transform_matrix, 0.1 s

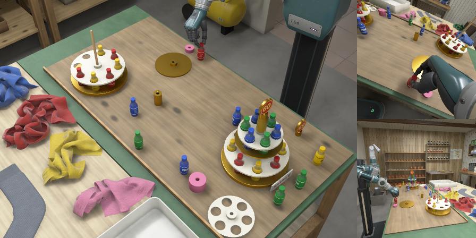R 267 -340 89, 6 33 -94, 99 -16 0, 6, tips 15 31 124, 16 60 125, 6 44 73, -10 41 65, -21 40 58. Base. Camera 1455 471 1193, -53 -42 -74, -62 79 0
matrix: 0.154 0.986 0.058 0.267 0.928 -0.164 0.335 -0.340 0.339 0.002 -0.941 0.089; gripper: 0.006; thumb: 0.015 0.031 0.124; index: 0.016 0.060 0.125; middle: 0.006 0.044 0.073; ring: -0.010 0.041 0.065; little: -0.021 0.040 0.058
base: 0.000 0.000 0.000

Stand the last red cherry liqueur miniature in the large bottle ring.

matrix: 0.154 0.986 0.058 0.268 0.928 -0.164 0.334 -0.340 0.339 0.002 -0.941 0.093; gripper: 0.000; thumb: 0.016 0.039 0.122; index: 0.017 0.054 0.123; middle: 0.006 0.044 0.070; ring: -0.010 0.040 0.062; little: -0.021 0.039 0.056
